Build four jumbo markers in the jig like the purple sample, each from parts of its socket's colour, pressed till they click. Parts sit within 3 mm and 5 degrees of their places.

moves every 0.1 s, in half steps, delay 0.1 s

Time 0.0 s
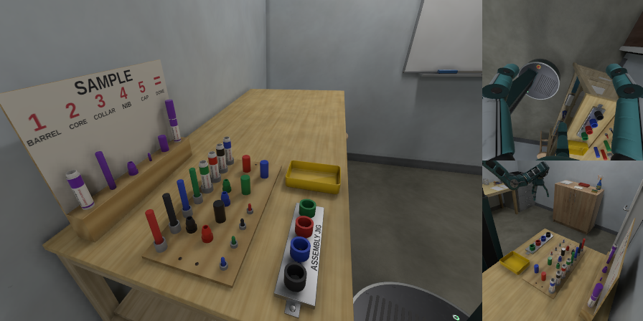C530 R559549243500600500417500556148t500416653i573542653m427542653e585511300

hold
R496500514500506500500t500506500i495497500m505497500
R490502535498514501500t500512500i490494500m510494500
R483504558496522501500t500511500i490494500m510494500
R477506579494530502500t500509500i491495500m509495500
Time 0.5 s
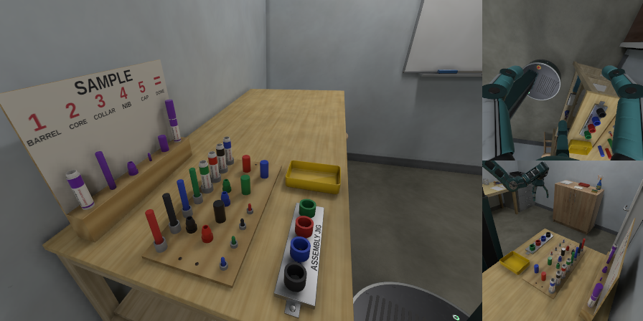C530 R557550247500600499421500561134t500425653i565538653m435538653e586514303

R473506593494536502500t500506500i491495500m509495500
R473506599496536501500t500505500i491495500m509495500
R473506599496536501500t500505500i491495500m509495500
R471506600496536501500t500507500i491495500m509495500
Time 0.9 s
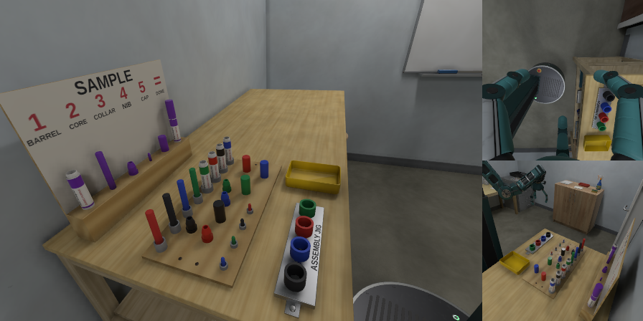C530 R551551268498600495440503580112t500433653i555531653m445531653e589522318

R471506600498534501500t500508500i491495500m509495500
R473506599498532501500t500508500i490494500m510494500
R473506599498532501500t500508500i490494500m510494500
R471506600501534502500t500508500i490494500m510494500
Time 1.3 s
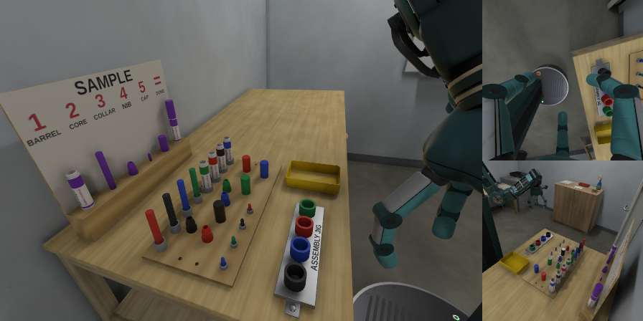C530 R545552289496600493462505592089t500442653i544525653m456525653e593528331

R471506600501532502500t500508500i490494500m510494500
R473508599501532502500t500509500i489494500m511494500
R473508599501530502500t500512500i489494500m511494500
R476508600501530502500t500512500i489493500m511493500
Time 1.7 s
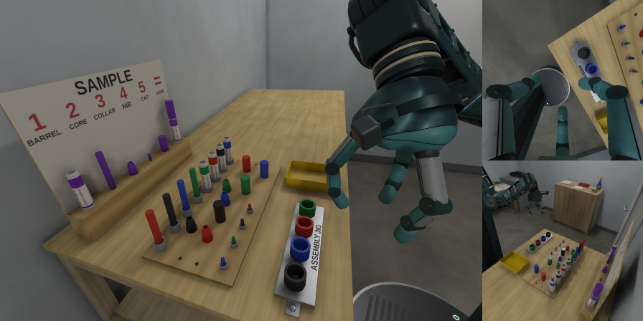C530 R539554311493600493486506599063t500453653i531518653m469518653e597530340

R478506600502530499500t500513499i495497499m505497499
R478506600502528499500t500513499i494497499m506497499
R478508602503528501500t500513500
R482508600502528499500t500504498i491495497m509495497
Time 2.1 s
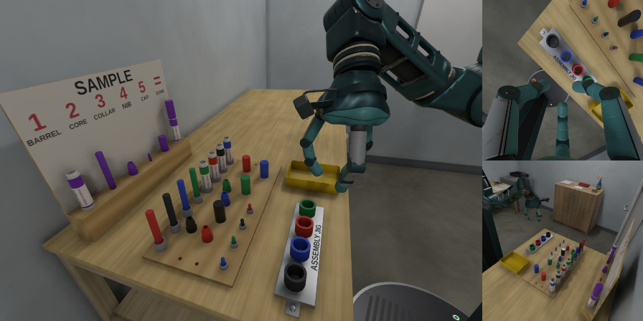C530 R534555333492600495508506600039t500470652i523513652m477513652e598530347

R485508602503528497500t500517492i474485486m526485486
R487508603503526497500t500501500i499500500m501500500
R491510602503526497500t500512497i491495495m509495495
R493510603503526495500t500495505i513508507m487508507
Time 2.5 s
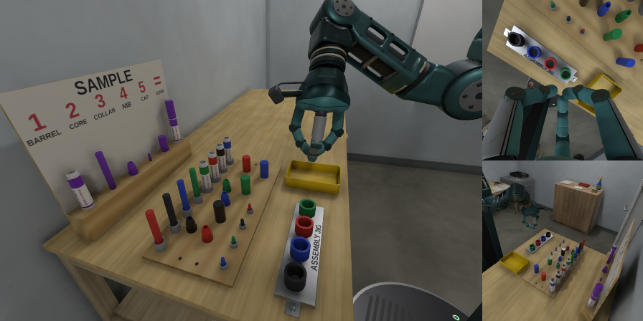C530 R531557356493600498528504596012t500480649i510506647m490506647e596530353

R497510602504524492500t500496503
R500510603503524491500
R498510604502526493500
R491508602501528496500t500499500
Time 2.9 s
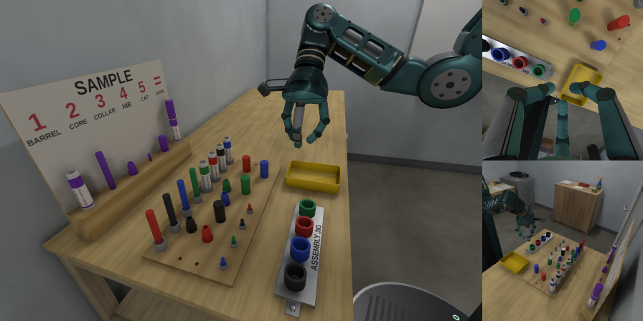C530 R530559378498600500546501589029t500477653i520511652m480511652e593527362

R486508601501530497500
R483508602502530499500
R480506601500530500500
R478506602500532500500
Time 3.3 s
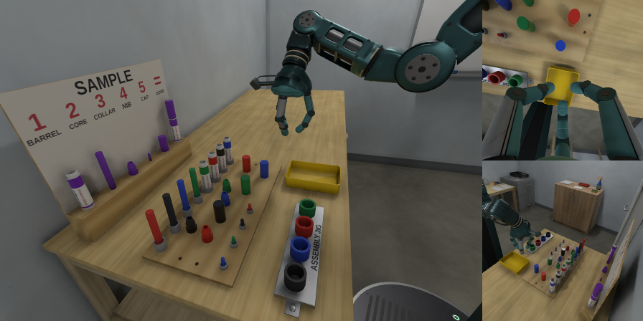C530 R527561400500600500564500577031t500476653i520512653m480512653e588522372

R479508599503530501500
R481506597503528501500
R485504578503524501500
R489502556503518501500
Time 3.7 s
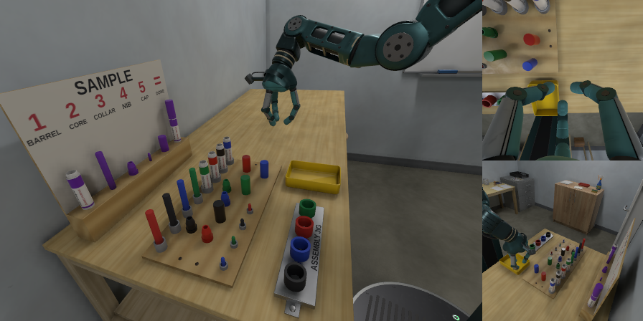C530 R523563422500600499580500560031t500476653i520512653m480512653e583513385

R493502530500510500500
R497500509500504500500
hold
hold
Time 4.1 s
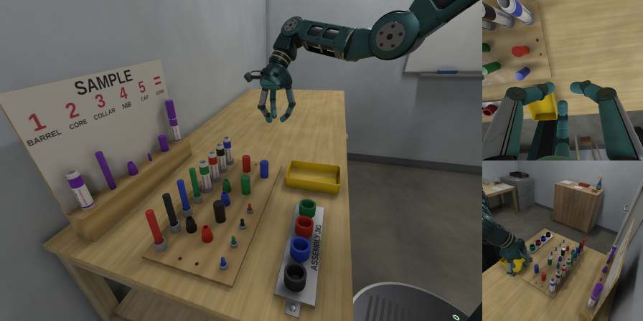C530 R522563428500600499584500555031t500476653i520512653m480512653e581508390

hold
hold
B501500506
B504500520
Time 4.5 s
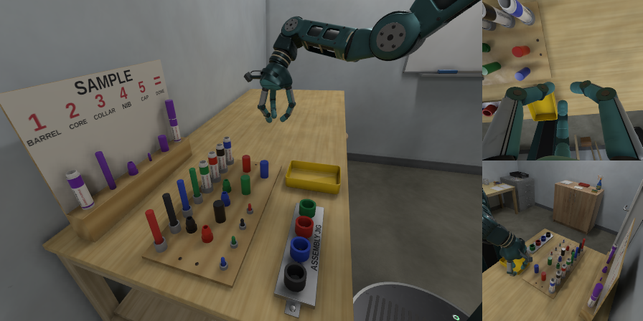C530 R522563427500600500584500555031t500476653i520512653m480512653e582509389

B509500539
R495502497 B512501553
B513501558
B512501555
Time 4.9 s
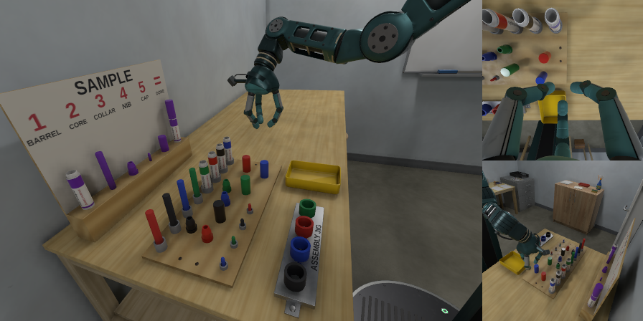C530 R508563414500600500576500565031t500476653i520512653m480512653e574509385

B510500543
B506500527
R506496501 B505500509
R506498504 B514500499
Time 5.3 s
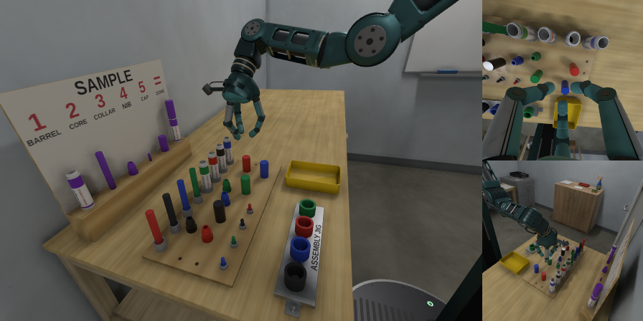C530 R496563400501600500568500573031t500476653i520512653m480512653e563509377

R502500504 B529500496
B541500496
B545500495
B539500496
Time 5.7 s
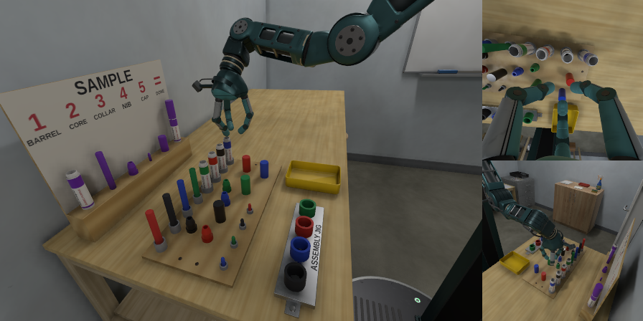C530 R485563406500600500569500572031t500476653i520512653m480512653e554509381

R500500500 B524500497
hold
hold
hold
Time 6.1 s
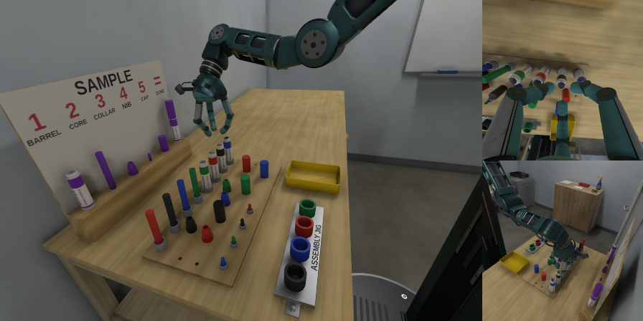C530 R475564411501600499570500572031t500476653i520512653m480512653e543509386

hold
hold
hold
hold
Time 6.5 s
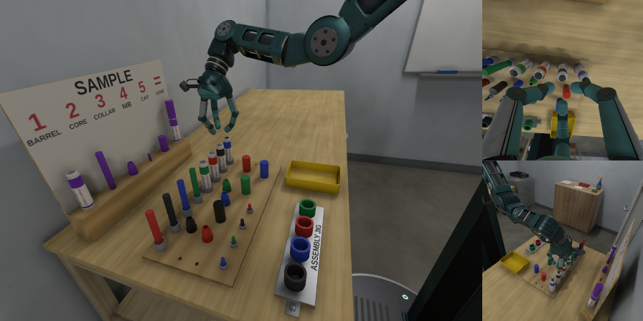C530 R477563410500600500570500572031t500476653i520512653m480512653e544509386

hold
hold
hold
R498514498
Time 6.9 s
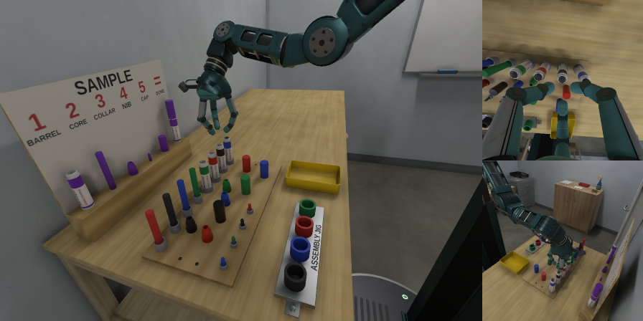C530 R477563410500600500569500572031t500476653i520512653m480512653e544509386

R496530498
R500540498500500500500
R502544500
R504548500
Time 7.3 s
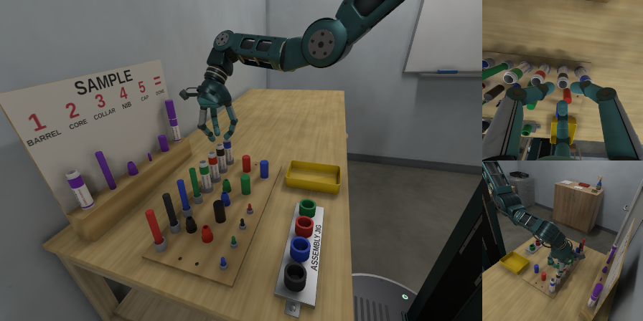C530 R477570410500600500569500572031t500476653i520512653m480512653e544509386

R502548500
R500542500
R498530500
R498514500
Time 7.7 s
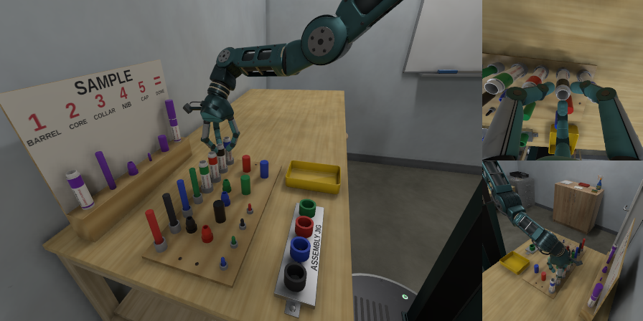C530 R477579410500600500570500572031t500476653i520512653m480512653e543508386

hold
hold
hold
hold
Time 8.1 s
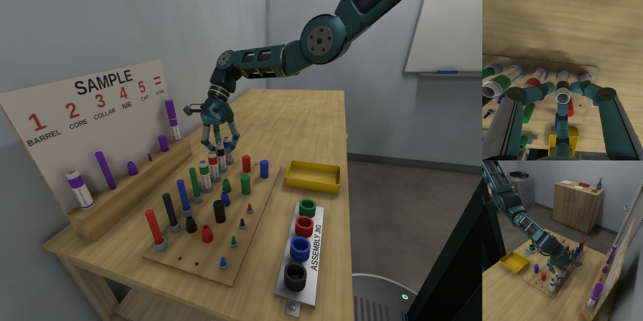C530 R477580410500600500569500572031t500476653i520512653m480512653e543508387

R496502502
R494502503
hold
hold
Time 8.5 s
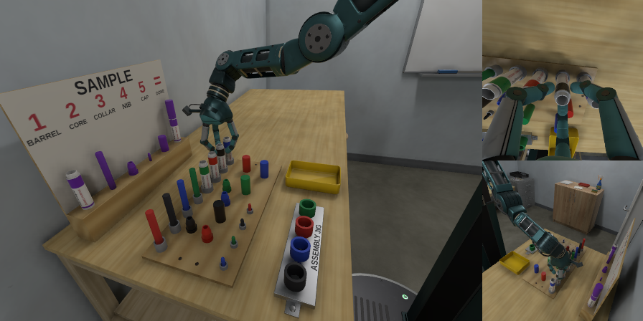C530 R476580410500600500570500572031t500476653i520512653m480512653e542507387

hold
Rt500505500i495497500m505497500
hold
Rt500505500i495497500m505497500
Rt500501500i499499500
Rt500513494i484490491m516491491
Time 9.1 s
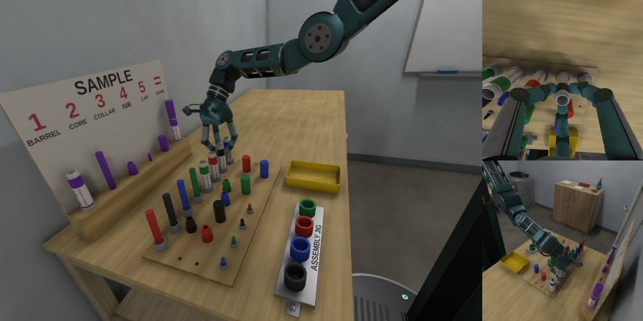C530 R477580410500600500569500572023t500480653i517510653m483510653e542507387

Rt500525485i469482477m531482477
Rt500533477i460477464m539477464
Rt500532479i462478466m538478466
R500486500t500531480
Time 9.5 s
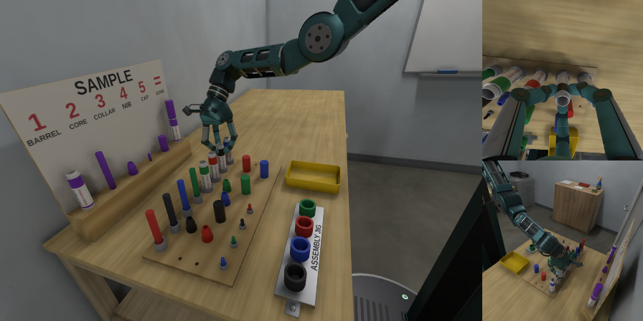C530 R477580410500600500569500572018t500483651i515509652m485509652e542507387

R500464500
R500440500
R500418498
R503410492
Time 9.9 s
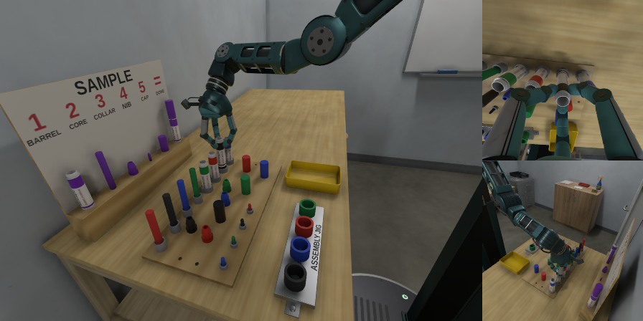C530 R477573410500600500569500572018t500483651i515509652m485509652e543509386

R508414481
R516430460
R526452433
R534476413500502498500
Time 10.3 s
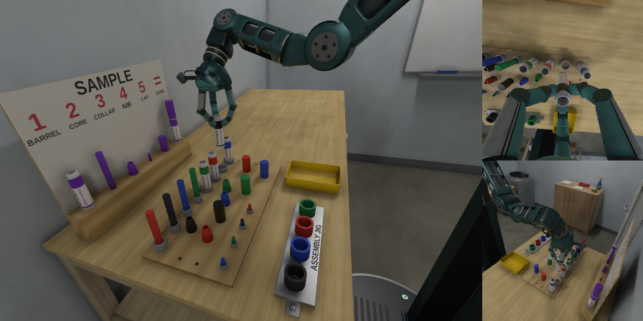C530 R478555406499600500569500572018t500483651i515509652m485509652e545511383

R537492404
R539504404500502500500
R539512404
R540518406498502500500
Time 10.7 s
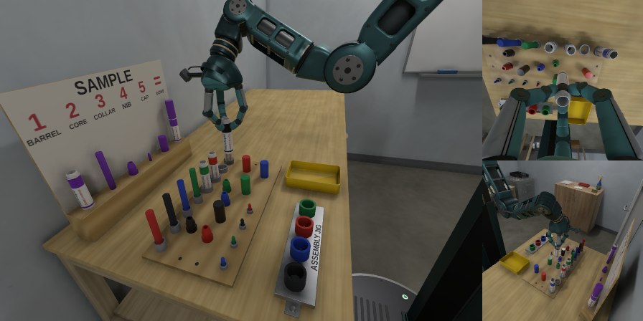C530 R486552386500600501570500571018t500483651i515509652m485509652e553521372

R538522406
R538524406500502498500
R537524404500504498500
R539524404
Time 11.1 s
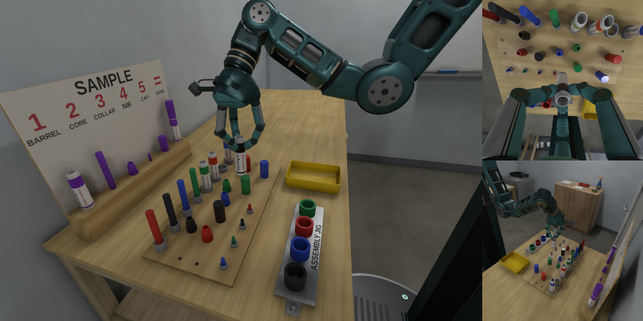C530 R495557365500600501571500570018t500483651i515509652m485509652e564529361

R540524406
R538524406498502500500
R538524406
R540524406
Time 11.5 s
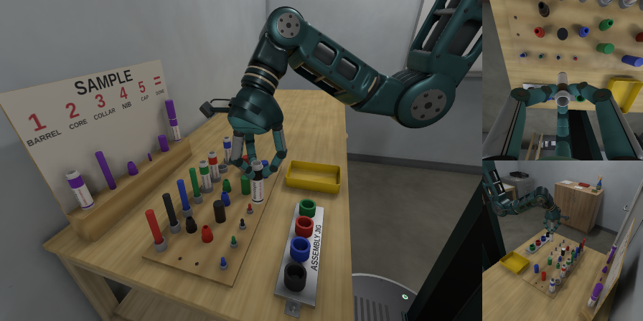C530 R503562344500600500573499569018t500483651i515509652m485509652e576532353

R540524406500502500500
R536524410
R534522415
R530518429498502500500
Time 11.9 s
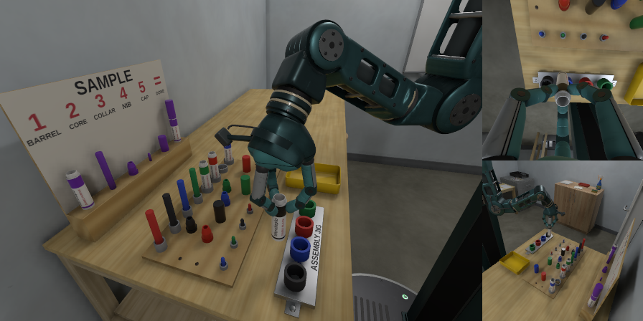C530 R512567324500600501574499568018t500483651i515509652m485509652e584534349

R521514448
R513508471
R505502488
hold
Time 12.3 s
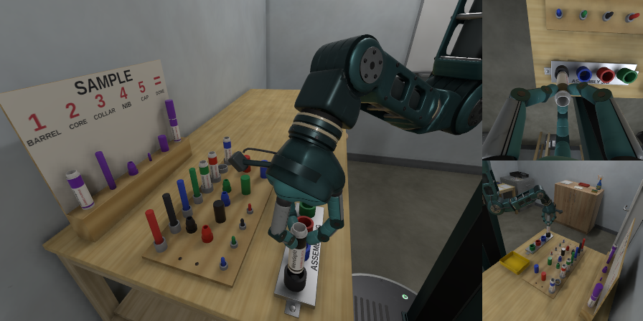C530 R517570312500600500574500567018t500483651i515509652m485509652e587534349

hold
hold
hold
R500504502
R498508502
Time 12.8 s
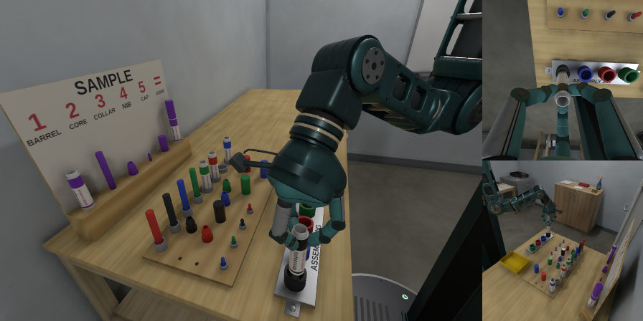C530 R517570312500600500574500567018t500483651i515509652m485509652e587534349

R498512502
R500518500
R500528500
R500532500
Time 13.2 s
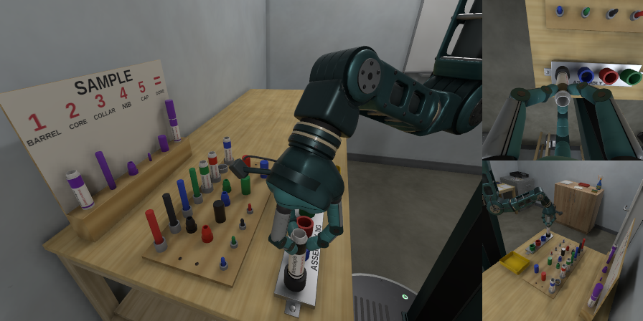C530 R517574312500600500574500567018t500483651i515509652m485509652e588534349

R500528500
R500524500
R500520500
R502520500
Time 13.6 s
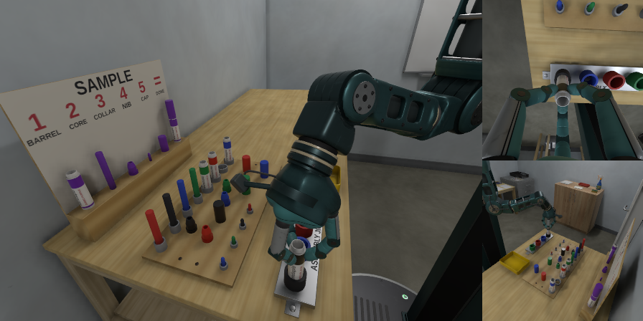C530 R516580312500600500574500567018t500483651i515509652m485509652e589534349

R504522502
R504528502
R504530502502500498500
hold
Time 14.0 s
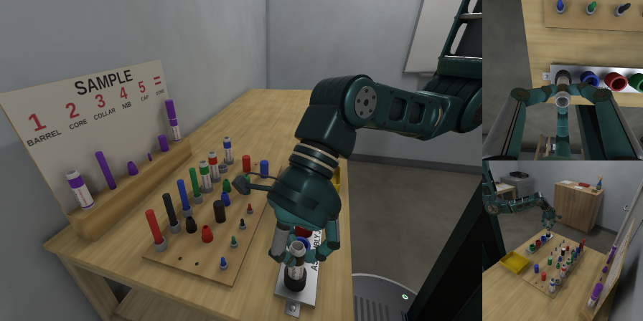C530 R516581312499600499574502567018t500483651i515509651m485508651e589534350

hold
R502516502t500524486i470483478m530483478
R502506502t500509496i488493494m512493494
R500506500t500499500i500500501m500500501
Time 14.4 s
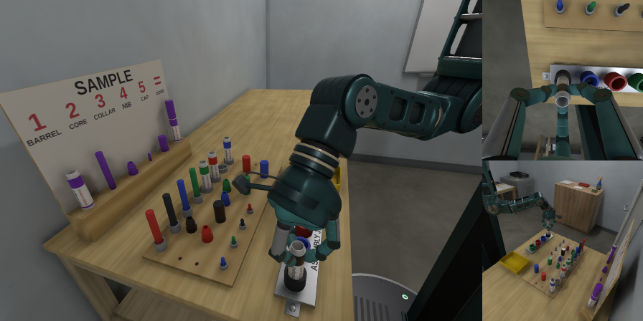C530 R517580312499600499574501567018t500482651i515509651m485509651e590534350

R502506500t500499500i501500500m499500500
Rt500498500i501500500m499500500
Rt500498500i501501499m499501499
Rt500495500i504503500m495503500
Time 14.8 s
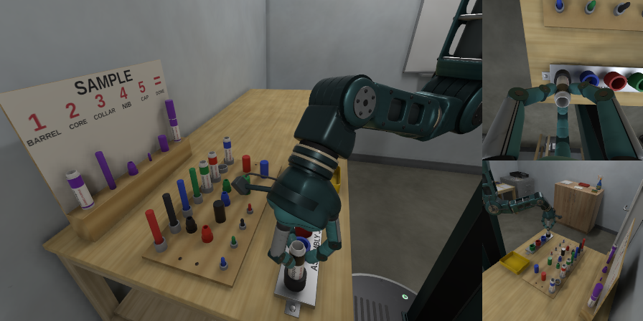C530 R517581312500600500574500567024t500479652i518510652m483510652e589534350

Rt500492500i507504500m493504500
Rt500494501m494503501
Rt500497501i503502501
R500496500t500502501i498499501m502499501
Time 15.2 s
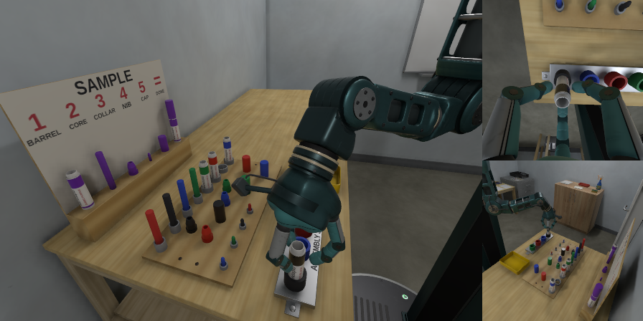C530 R517581312500600500574500567038t500472652i524514652m477513652e590534350

R498476500t500503499i496498499m504498499
R498454500t500515494i482489491m518489491
R498436502t500504499i495497498m504497498
R499430508t500511496i487492494m513493494
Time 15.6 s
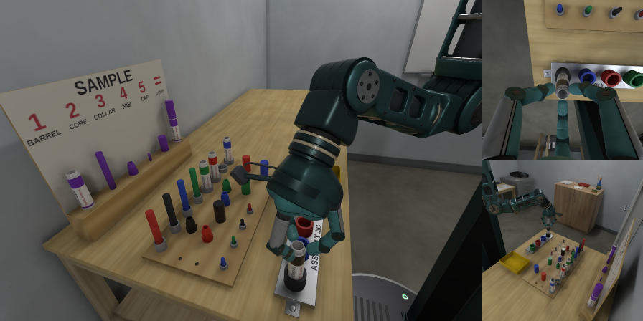C530 R517574312500600500574500567017t500481649i514508648m487508648e589534349

R491440529t500494504i508505505m491505505
R483458554500502500500t500494503
R475478581500504500500
R469492595
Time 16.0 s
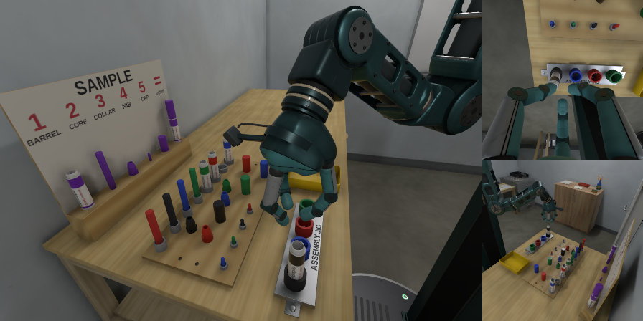C530 R514563320499600500575501566026t500478652i518510652m482510652e585534349

R467502601502504500500
R467508603502504498500
R467510603502504500500
R467510601502504500500
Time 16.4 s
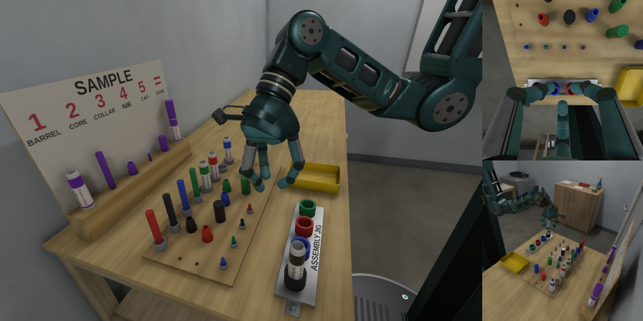C530 R507563343500600500577500564031t500476653i520512653m480512653e581533352

R469510601500504500500
R467508601500504500500
R467508603502504500500
R467510601502504500500
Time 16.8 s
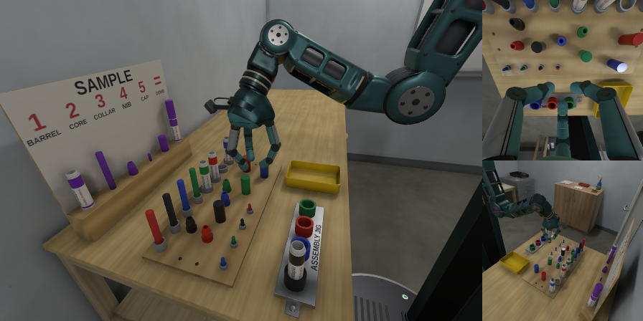C530 R499566368500600499579500562031t500476653i520512653m480512653e571531359

R467510601
R469508601502504502500
R469508601
R469510603500504500500
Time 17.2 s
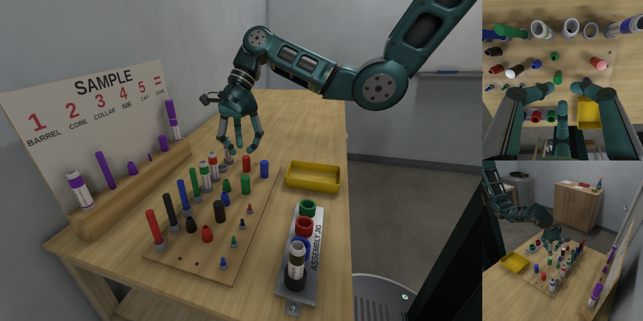C530 R493567387500600500580500560031t500476653i520512653m480512653e565528367

R467508601500504500500
R467508601502504500500
R469508597502504500500
R472508587
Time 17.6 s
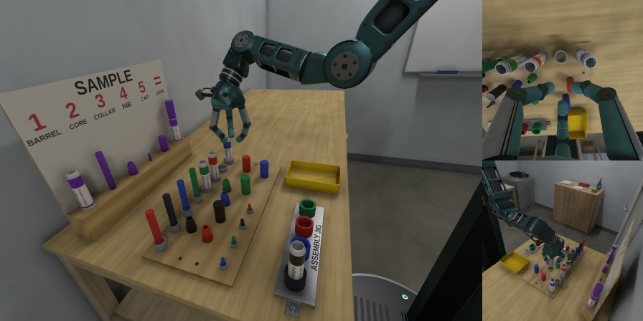C530 R486569409501600500582500558031t500476653i520512653m480512653e555519380

R480506566500502502500
R488504543
R494502521502502500500
R499500506
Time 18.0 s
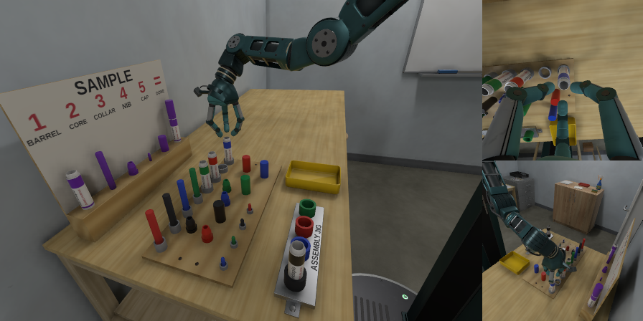C530 R482571422500600499583500556031t500476653i520512653m480512653e548509390

hold
hold
R498512498
R498524498
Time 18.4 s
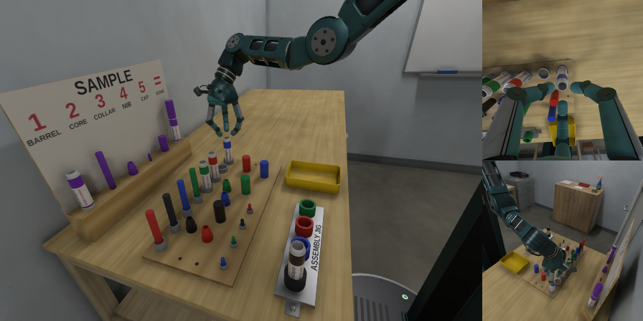C530 R482572423500600500583500556031t500476653i520512653m480512653e547509391

R498534500
R498538500
R500532500
R500522500
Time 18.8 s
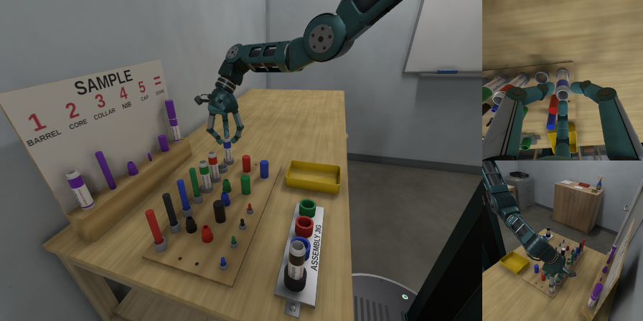C530 R481578423501600500583500556031t500476653i520512653m480512653e546507391

R500512500
hold
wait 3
Rt500506500i495497500m505497500
hold
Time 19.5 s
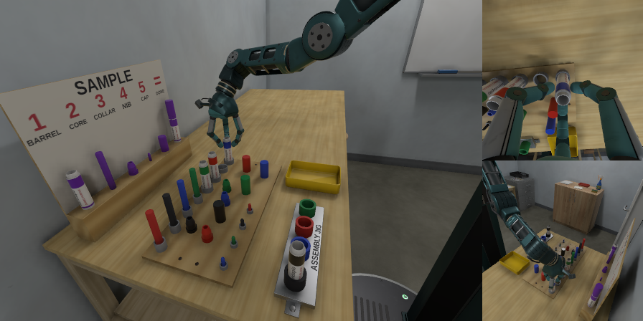C530 R481580423500600500583500556031t500476653i520512653m480512653e545506392

Rt500506500i495497500m505497500
Rt500501500i499500500
Rt500513494i483490491m516491491
Rt500525485i469482477m530482477
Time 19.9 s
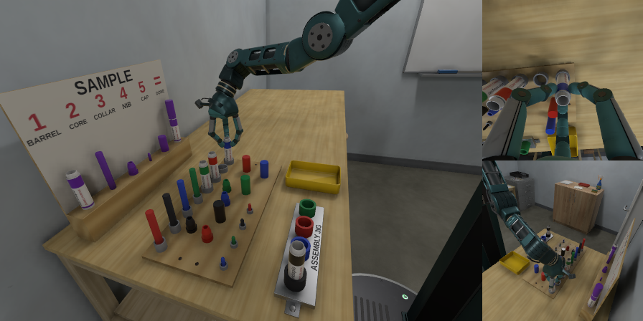C530 R481580423500600500583500556023t500481653i517510653m483510653e545506392

Rt500534477i460477464m539478465
Rt500532478i461478465
R500488500i462478466m537478467
R500470500t500531479
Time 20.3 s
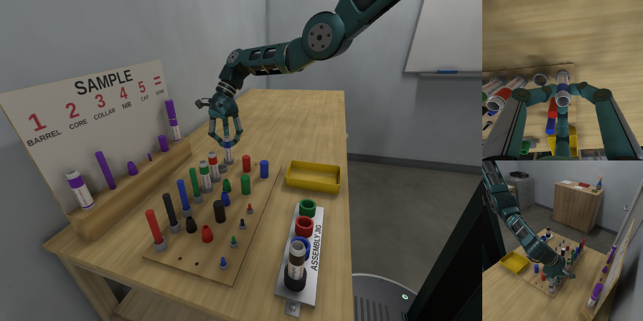C530 R481581423500600500583500556018t500483652i515509652m485509652e545507392

R503450492
R510436479
R518438458
R528452433
